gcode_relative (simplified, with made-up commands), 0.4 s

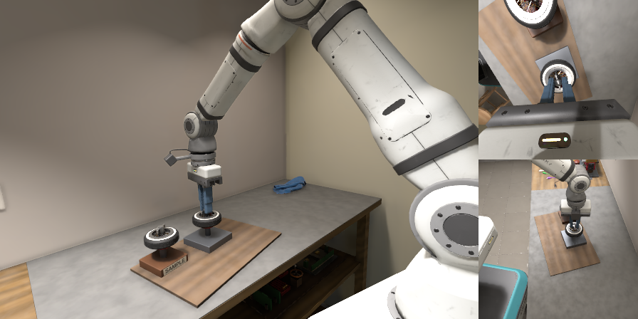R 551 194 107, 0 0 -100, 99 15 0, 15. Camera -98 412 362, 88 -44 -18, -45 -89 -4

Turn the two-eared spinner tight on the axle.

G91 G1 X0.0 Y0.0 Z0.0 A0.0 B0.0 C0.0 S54.2
